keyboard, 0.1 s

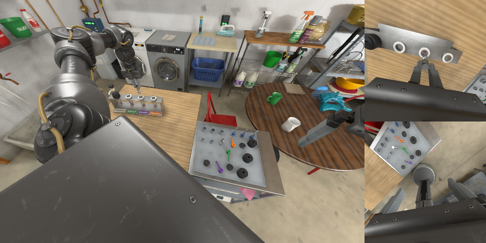R 303 229 81, 0 100 0, 75 0 -67, 110. L -299 501 672, 0 100 0, 99 0 -11, 18. Base. Head 42 53. Camera 1588, 0 80 60, 100 0 0

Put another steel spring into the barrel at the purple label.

L> a1 f5 w1 x5
